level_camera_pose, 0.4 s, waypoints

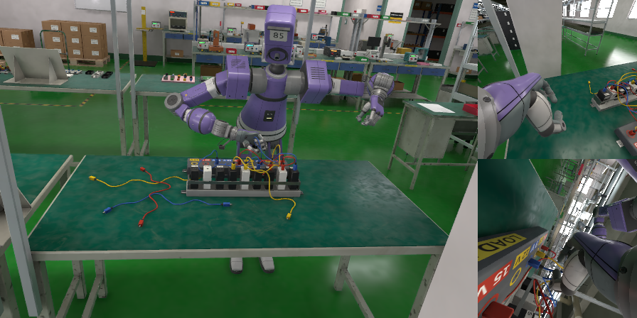R 145 588 1431, 55 24 -80, 83 -3 56, 9, tips 18 30 106, 18 64 108, 6 44 74, -10 40 66. L 535 425 1399, -52 85 -4, -11 -2 99, 10, tips 17 -29 106, 18 -65 108, 7 -44 74, -10 -40 66. Base. Camera 692, 3 40 91, 100 -7 0
R536647608555524420583497556009t500500500i500500500m500500500r500500500 L634606600448585496489498599010t500500500i500500500m500500500r500500500 B500500500

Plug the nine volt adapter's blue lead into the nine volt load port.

R540637606559536428581476554009t500500501m500500499r500500499 L636605592452588491470493595010i499500501r500500499
